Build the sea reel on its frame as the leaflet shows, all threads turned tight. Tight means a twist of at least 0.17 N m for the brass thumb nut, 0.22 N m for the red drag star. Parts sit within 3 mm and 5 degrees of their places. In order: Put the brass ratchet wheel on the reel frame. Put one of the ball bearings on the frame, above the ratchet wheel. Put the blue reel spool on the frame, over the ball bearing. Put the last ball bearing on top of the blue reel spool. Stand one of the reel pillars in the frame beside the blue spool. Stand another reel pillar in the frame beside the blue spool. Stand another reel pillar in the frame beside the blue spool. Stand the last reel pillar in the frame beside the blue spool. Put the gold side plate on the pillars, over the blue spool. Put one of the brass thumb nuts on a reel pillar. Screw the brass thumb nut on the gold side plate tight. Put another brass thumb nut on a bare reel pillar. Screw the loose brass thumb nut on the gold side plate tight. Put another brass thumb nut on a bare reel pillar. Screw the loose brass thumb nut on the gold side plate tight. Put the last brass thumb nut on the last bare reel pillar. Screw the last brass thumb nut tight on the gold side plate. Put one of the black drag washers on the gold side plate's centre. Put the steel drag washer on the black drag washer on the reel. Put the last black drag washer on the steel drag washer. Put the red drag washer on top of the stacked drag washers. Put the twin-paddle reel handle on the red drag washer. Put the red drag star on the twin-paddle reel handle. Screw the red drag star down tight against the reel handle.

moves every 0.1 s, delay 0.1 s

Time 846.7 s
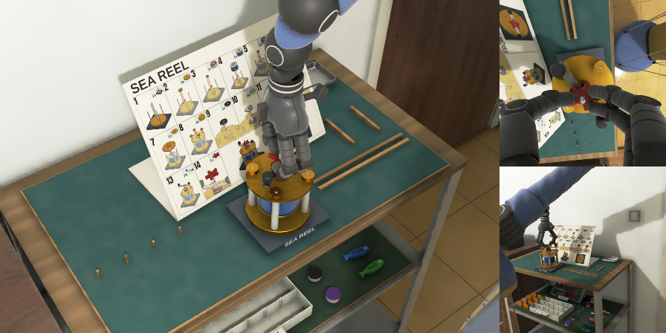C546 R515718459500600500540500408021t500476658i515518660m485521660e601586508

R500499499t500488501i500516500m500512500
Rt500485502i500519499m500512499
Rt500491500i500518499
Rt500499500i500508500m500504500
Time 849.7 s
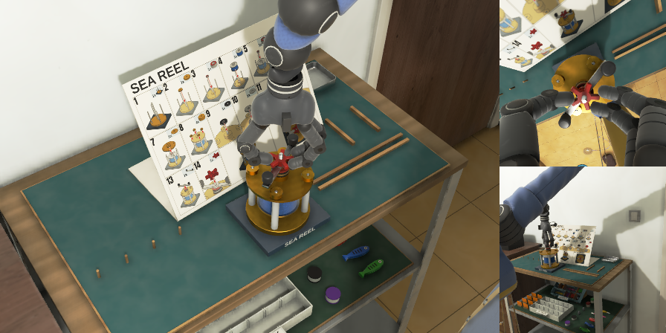C546 R514718459500600500600500510030t500475659i515533660m485523660e600579503

R501499499501510500500t500505496i500492497m500490496
R500498499500518500500t500506497
R499498498500523500500t500507497i500495498m500492496e501505504
R500498498500524500500t500508496i500496499m500491496
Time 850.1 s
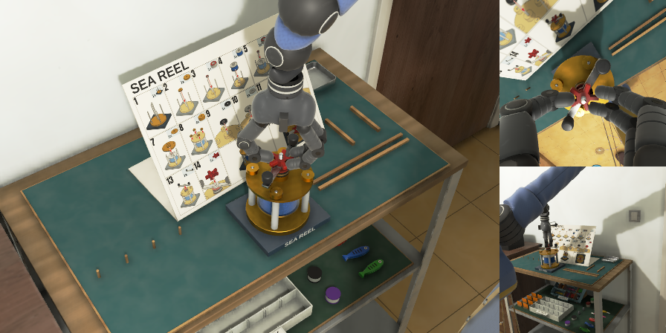C546 R514718459500600500599500487024t500476657i515526658m485521660e600580504

R500498497500524500500t500508496
R500498498500524500500t500510495i500496500m500488495
R500499498500524500500t500511495m500487495e500505504
R501499497500522500500
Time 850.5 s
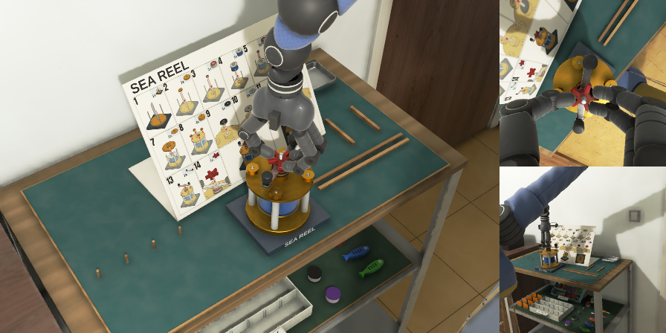C546 R514718460500600500589501454022t500477657i515523658m485520660e600582505

R501498497500514500500i500496499
hold
hold
hold
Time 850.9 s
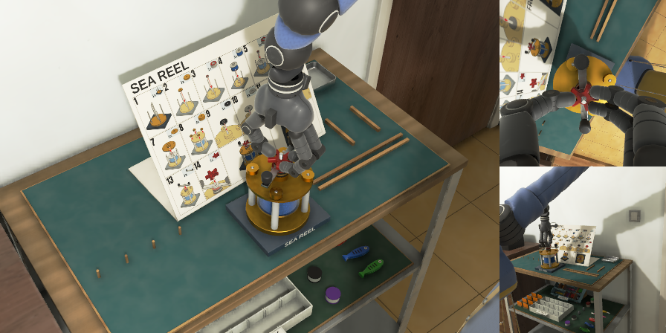C546 R514718460499600501583501444020t500477658i515520657m485520660e600582506

R500499497499511499500
R501499497499521499500
R501499497500525500500e501506504
R501499497500525500500
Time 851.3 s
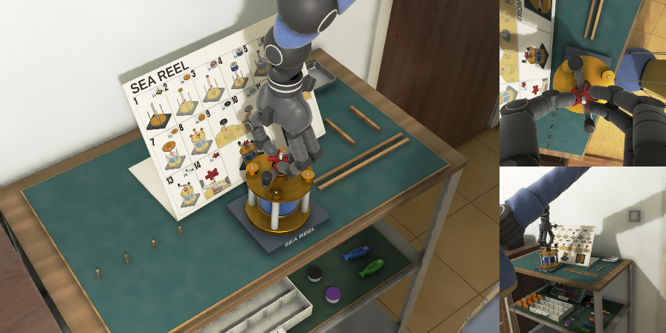C546 R514718460500600500570500429020t500477658i515520657m485520660e601584507

R501499497500525500500
R501499497499524500500
R501499497499516500500e501504503
hold
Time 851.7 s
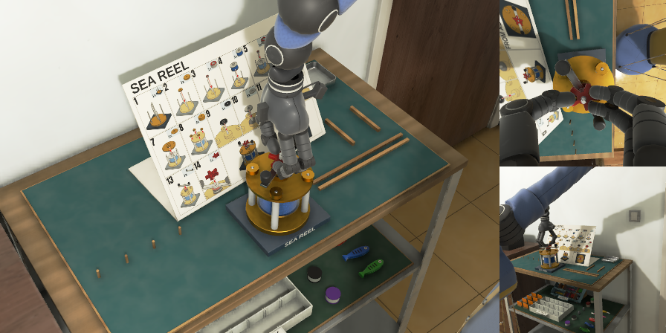C546 R515718460500600500541500409020t500477658i515519657m485520661e601585508

hold
hold
R500499498500500500500
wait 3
R500499499500500500500
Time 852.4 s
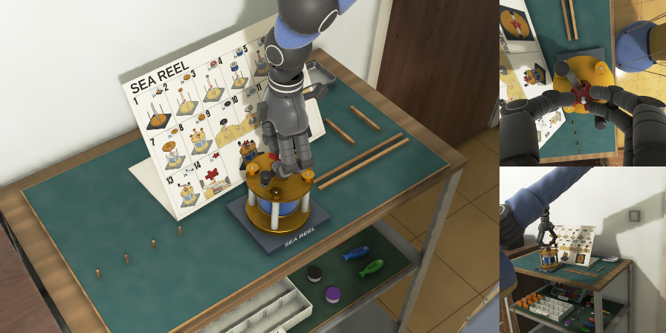C546 R515718460500600501540501408020t500477658i515520657m485520660e601585508

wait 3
Rt500508496i500499500m500491496
Rt500502499i500499500m500497499
Rt500499500i500501500m500501500
Rt500497500i500503500m500502500
Rt500496500i500504500m500503500
Rt500495500i500505500m500505499
Rt500489501i500512504m500513499
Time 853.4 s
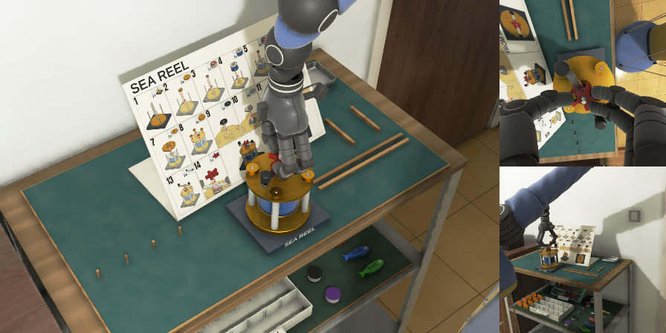C546 R515718460500600500540500408027t500473658i515523657m485523661e601585508

Ri500510502m500511499
Ri500507502
Rt500498500i500503500
R500499498500496500500
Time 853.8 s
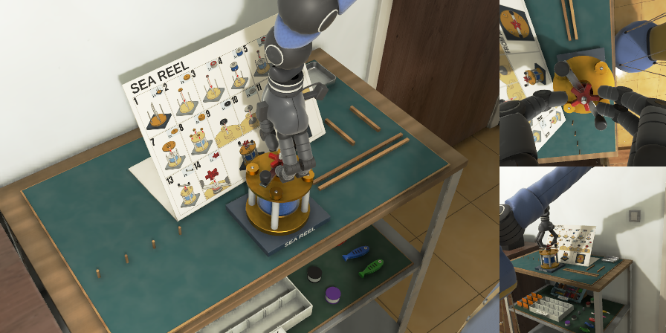C546 R515718460500600500540500408047t500464659i515533660m485534660e601585508

R500499497500481499500
R500499496500466499500e498495496
R499499496500459500500e499493495
R500499497500458500500e500493496
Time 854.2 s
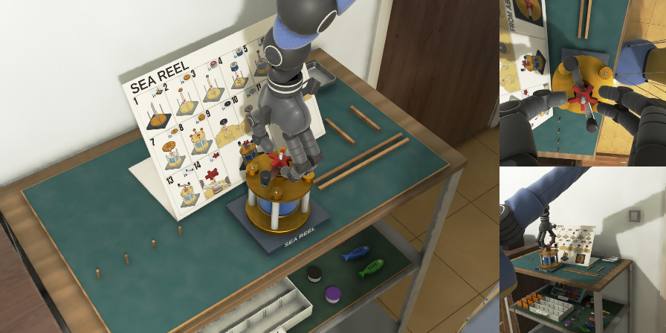C546 R515718459500600500569500427047t500464659i515534660m485534660e600584507

R500498498500458500500
R500498498500458500500
R500499498500458500500e499493495
R500499498500462500500
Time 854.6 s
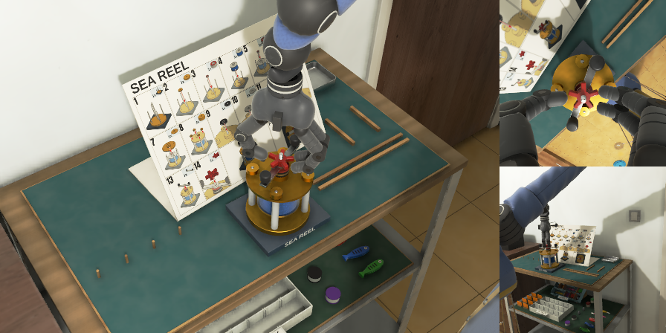C546 R514718459500600500598500482047t500464659i515534660m485534660e600581505

R500498498501478500500
R500499498501492500500
R500499498500499500500
hold
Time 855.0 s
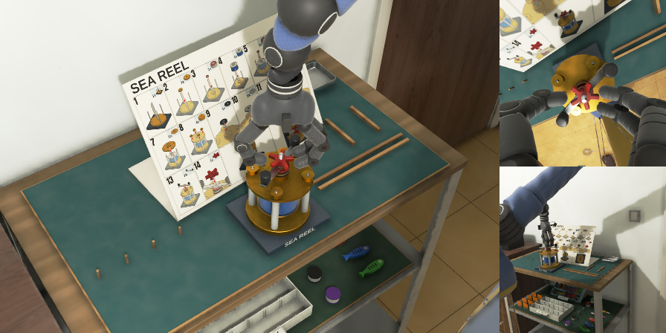C546 R514718459500600500599499510047t500464659i515534660m485534660e599578503

Rt500504499i500495500m500495500
hold
Rt500504500
Rt500506500i500501500m500495500
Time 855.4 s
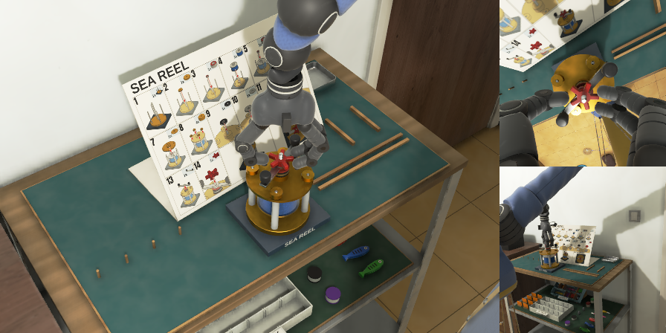C546 R515718459500600500600500510040t500468658i515531660m485530660e599578503

R499499498m500495500
Rt500504500
Rt500502500m500495500
R500499499t500502500m500496500
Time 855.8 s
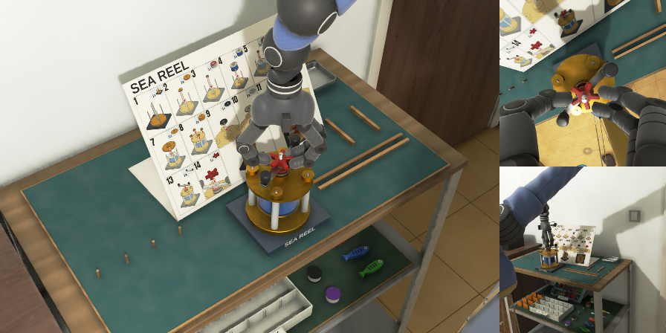C546 R514718459500600500600500510033t500473658i515533660m485525660e599578503

Rt500497500m500496500
Rm500495500
Rt500501499i500498499m500499499
Rt500507497i500494498m500496498
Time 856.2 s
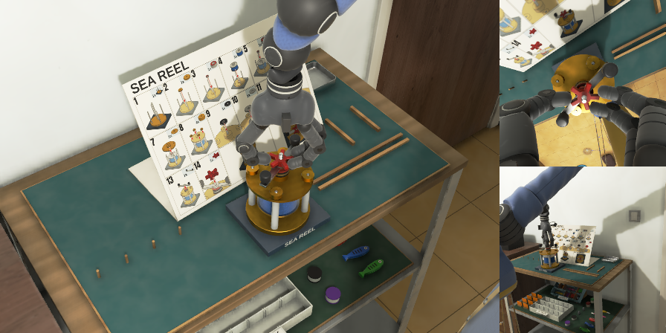C546 R514718459500600500600500510033t500471658i515532660m485522660e599578503

R499499498500503500500t500511495i500491497m500493496
R499499498500511500500t500510496i500491497m500492496
R500499498500519500500t500509497i500492498m500490496e502504503
R500498498500523500500m500489496
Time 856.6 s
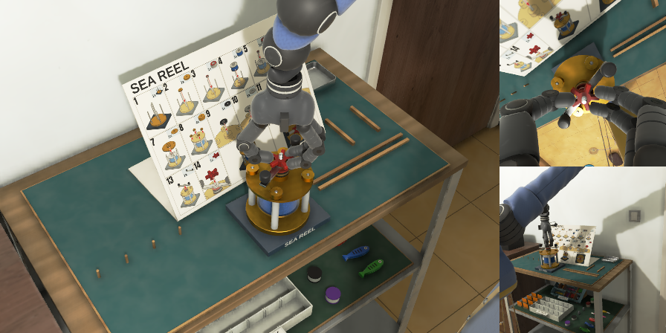C546 R514718459500600500600500495023t500477656i515525657m485522659e599579503

R501498497500524500500t500509497i500497500m500488496
R501499497500524500500t500510496m500487495
R500499497500524500500i500498501
R500500497500524500500i500499501m500487494e500505504
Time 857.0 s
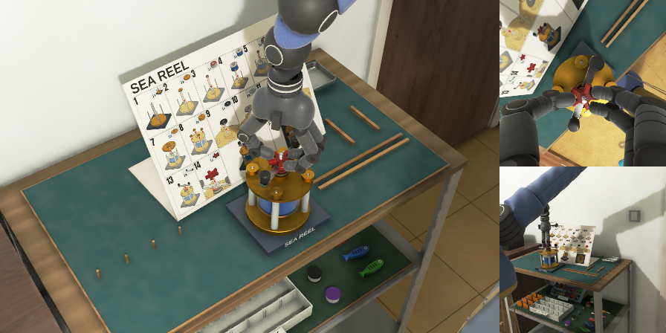C546 R514718459500600500592500462022t500477658i515522657m485521660e600581505

R501500497500523499500
R501500497500514499500
hold
hold
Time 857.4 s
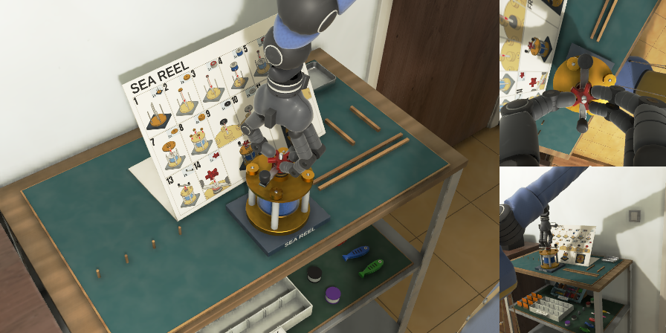C546 R514718459500600500583500444021t500477658i515522658m485521661e600582506

R500500497500491500500
R500500497500481500500
R500500496500476499500i500497499
R501500495500474499500e498496496
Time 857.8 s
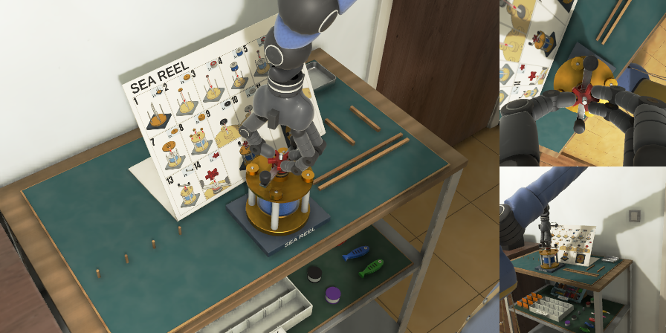C546 R514718460500600500593500464021t500478658i515523658m485519660e600581505

R500499495500474499500e498495496
R500499496500474500500e499497498
R501499496500474500500e499497498
R501499496500475499500e499497497
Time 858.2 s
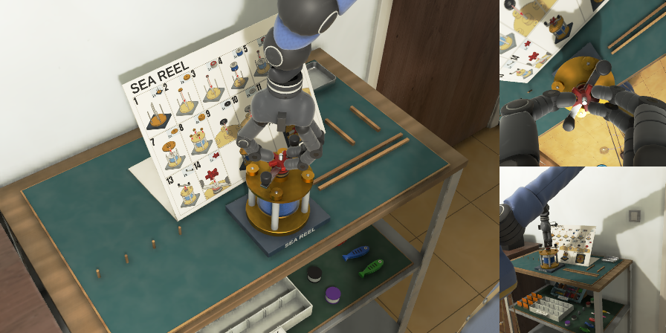C546 R514718459499600500600501501020t500478658i515522658m485519660e600578503

R501500497500484499500e499500499
hold
R501499497
hold
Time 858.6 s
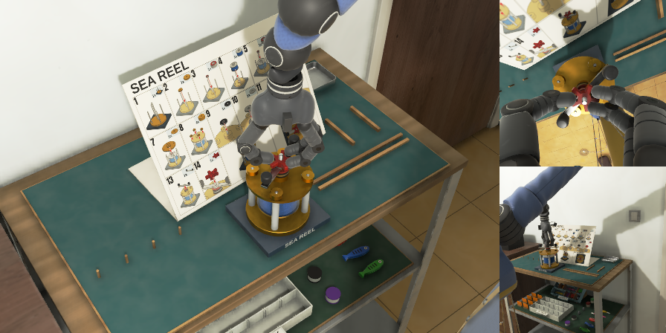C546 R514718459500600500599500514021t500478658i515522658m485520660e599578502

Rt500507497m500492496
Rt500502499i500499500m500497499
R500499498t500499500i500501500m500501500
Rt500498500i500502500m500502500
R500497498500499500500t500496500i500504500m500503500
R500491498t500495500i500505500m500504500
R500484498500500500500t500489501i500510502m500513500
R500478497500502500500t500492501i500507501m500510500
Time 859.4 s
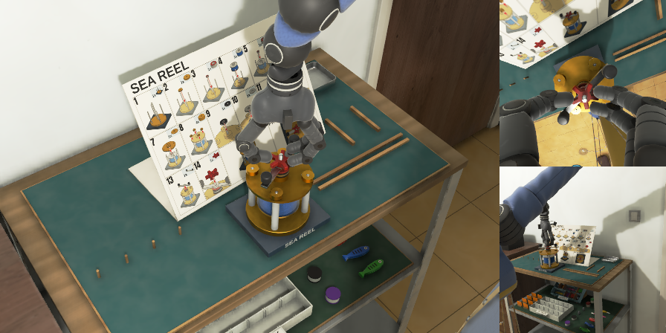C546 R514715459500600500599500515033t500472658i515528659m485526660e601576502

R499476495500505500500i500504501
R497482491500511500500e501493495
R494491487500517499500e493498496
R491498483500523499500e486503497
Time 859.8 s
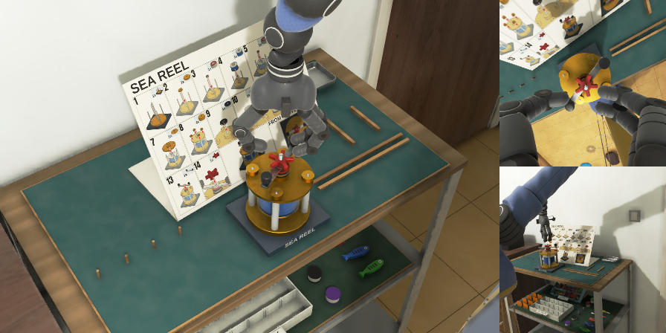C546 R513708457499600500600501503043t500466659i515532660m485532660e603573500

R490501481500527500500e485507499
R491501481500527500500e486507500
R493501483500524500500e487508500
R494505486500519500500e488509501
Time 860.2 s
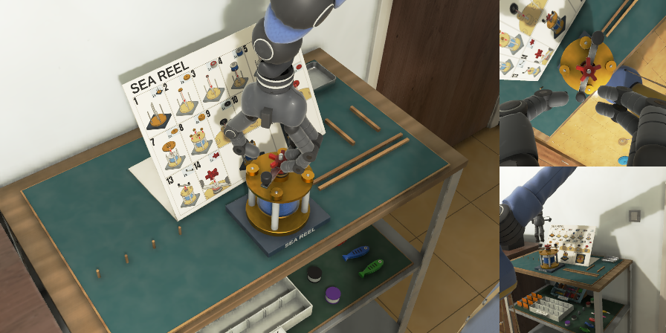C546 R509708449500600500592500462043t500466659i515532660m485532660e595575498

R496510490500513500500e489510503
R498511495500507500500e492510504
R499509497e496508505
R500506498e498506504
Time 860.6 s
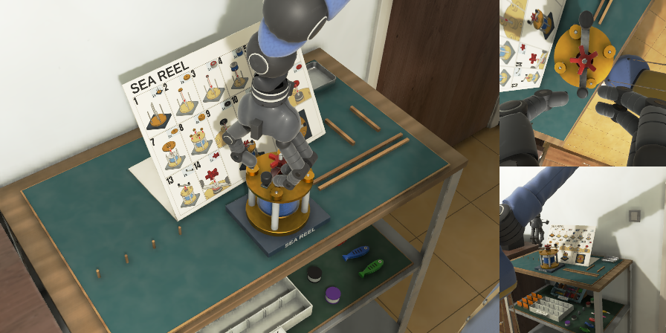C546 R508713447500600500587500450043t500466659i515532660m485532660e591578499

R500503498e499504503
R500501498e500503502
Re501502502
hold
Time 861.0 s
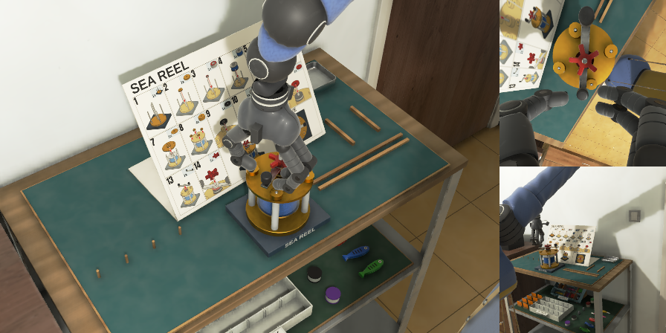C546 R508714446500600500587500450043t500466659i515532660m485532660e590579499

R500499499
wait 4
R500500498t500507500i500496501m500495500
R500503498
R500505499i500495500m500495500
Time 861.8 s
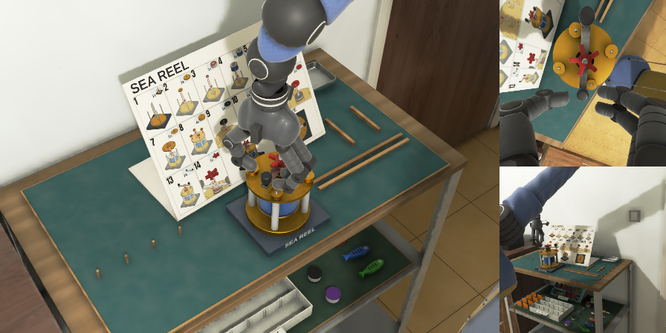C546 R508715446500600500587500450036t500471659i515530660m485529660e590579499

R500505499t500499499i500499499m500499499
R500504499t500503498i500496498m500496498
R500504499500499500500t500498500i500499500m500499500
Rt500503499i500496499m500495499
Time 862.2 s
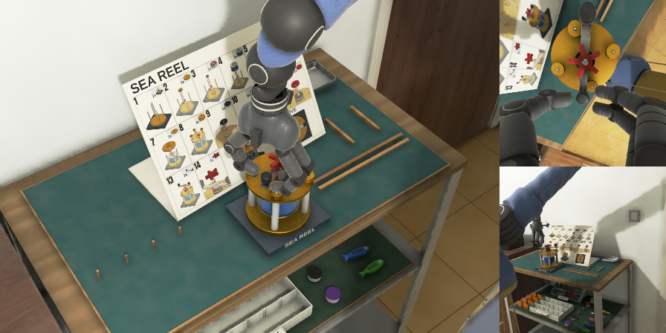C546 R508717447500600500587500451030t500473657i515526659m485526659e589581500

Rt500500501i500499501m500500501
Rt500503499i500497499m500497499
Rt500499501i500501501m500501501
Rt500503501i500497501m500497501
Rt500504501i500496501m500496501
Ri500495500m500495500
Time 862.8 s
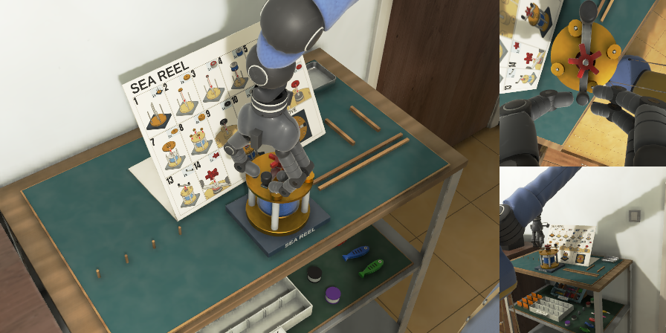C546 R508717447500600500587500451028t500474658i515525660m485524660e589581500

Rt500504500i500495500m500495500
Rt500503500i500495500m500495500
Rt500503500i500495500m500495500
Rt500498500i500495500m500495500
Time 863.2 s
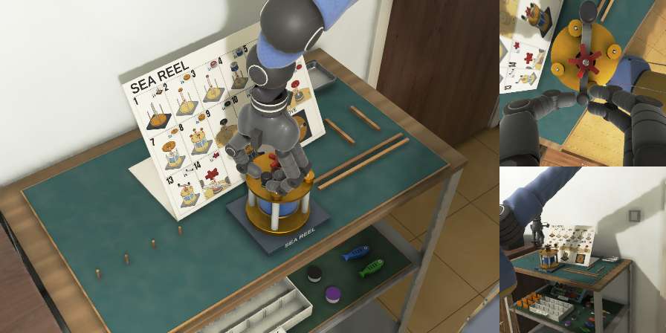C546 R508717447500600500587500451016t500479659i515518660m485517660e589581500

R500499498i500495500m500495500
Ri500495500m500495500
Ri500498500m500495500
Rt500502499m500499499
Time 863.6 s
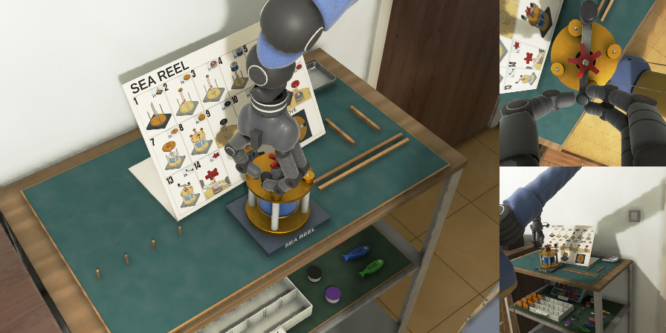C546 R508717447500600500587500451013t500477659i515513660m485512660e589581500

Rt500505499i500499499m500499499
Rt500505498i500498498m500498498
Ri500497498
R500499499500501500500t500504498i500496498m500496498
R499499499500503500500t500504499
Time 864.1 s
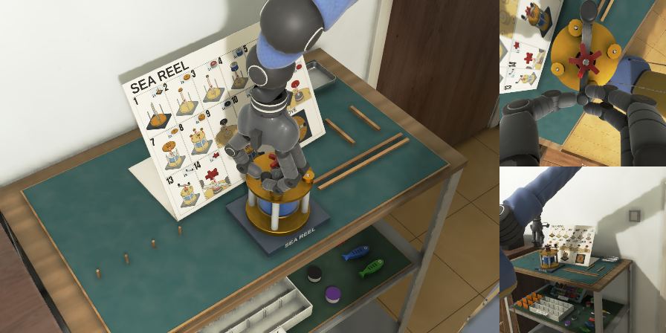C546 R508717447500600500587500451010t500479658i515513660m485512660e589581500

R497499500500506500500
R497499501500507500500
R497499501500507500500i500495498m500496498
R496499501500508500500t500504498i500494498m500495498
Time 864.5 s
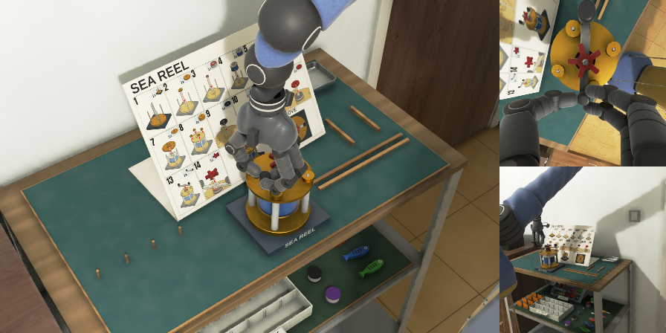C546 R507717447500600500582500443009t500481658i515513660m485512660e589582501

R496499502500508500500
R496499502500507500500i500495498e499501501
R496499502501507500500i500494497
R495499502501508500500
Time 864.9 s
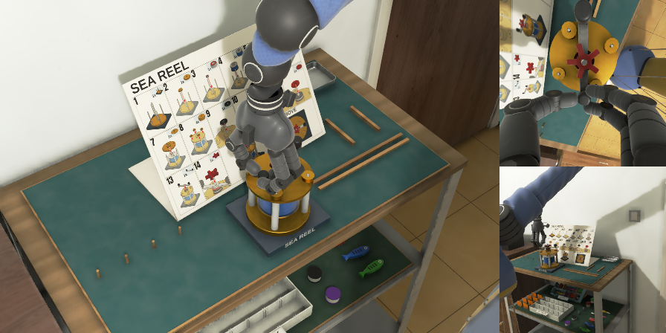C546 R506717448500600500575500434009t500481658i515514661m485512661e588582500

R495499503500508500500m500494497
R495499503500508500500
R496499503500508500500
R496499503500508500500
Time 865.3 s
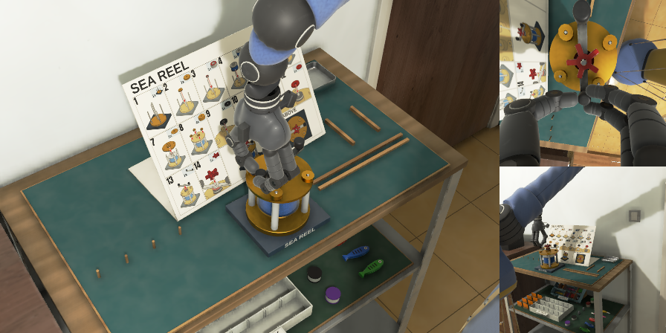C546 R505717449500600500568500427009t500482658i515514660m485512660e588583501

R496499503500507500500m500495497
R496499503500507500500
R496499503500507500500t500502499m500494497
R497499503500505500500
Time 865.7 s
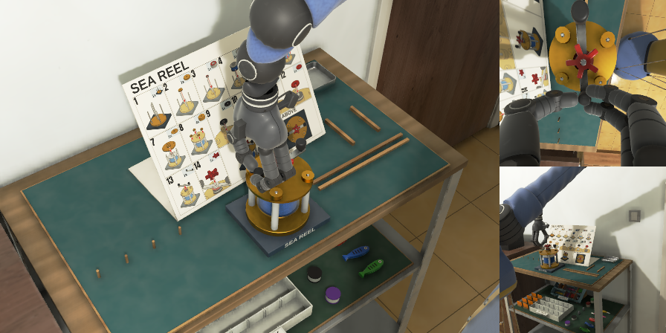C546 R504717450500600500560500420009t500482658i515514661m485513661e588585502

hold
R498499501m500494497
hold
Rm500494497
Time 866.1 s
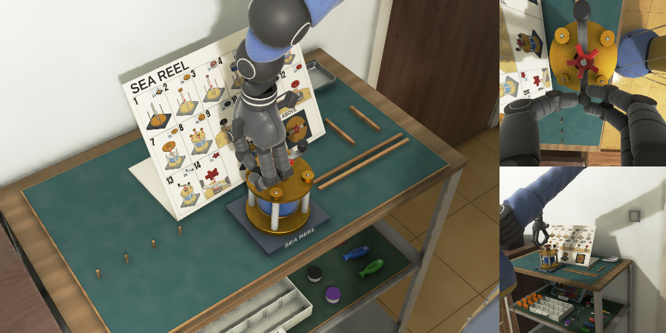C546 R503717451500600500558500419009t500482658i515514660m485512660e588585502

hold
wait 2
R498499501500502500500
R498499501500503500500
R498499501500503500500
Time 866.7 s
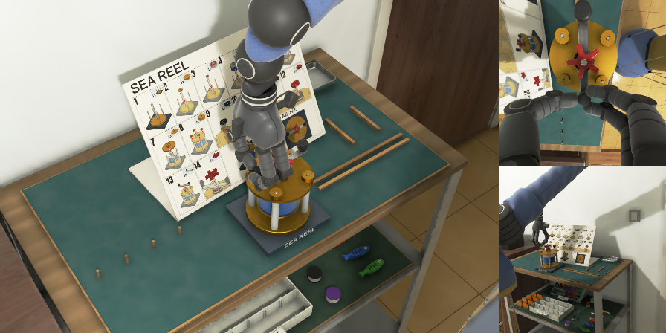C546 R503718451500600500556500417009t500482658i515514660m485512660e588585502

R498499501500503500500
hold
R498499501500501500500t500502500
hold
